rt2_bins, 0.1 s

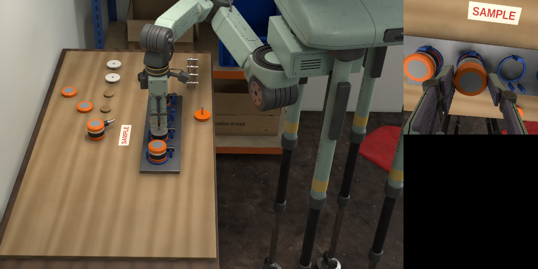R 544 -42 910, 0 0 -100, -9 -100 0, 48. Base. Camera 718 1360 1932, -17 -77 -61, -98 19 2

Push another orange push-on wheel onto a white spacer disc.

0 128 128 124 128 128 128 173 128 128 128
